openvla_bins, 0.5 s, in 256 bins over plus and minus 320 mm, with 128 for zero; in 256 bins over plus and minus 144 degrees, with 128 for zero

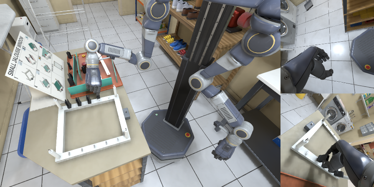R -238 -9 773, -23 68 70, 31 73 -61, 9, tips 15 30 124, 15 62 125, 7 45 63, -10 42 56, -22 42 51. L 456 324 836, 25 33 91, 57 -81 14, 38, tips 15 -20 124, 21 -73 125, 4 -74 125, -12 -74 122, -28 -76 110. Base. Camera 1547, 1 -64 -77

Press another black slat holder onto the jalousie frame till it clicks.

128 128 128 128 128 128 0 128 128 128 128 128 128 128 128 128 128 128 128 128 128 128 128 128 128 128 128 128 102 128 128 128 128 128 128 128 128 128 128 128 128 128 128 128 128 128 128
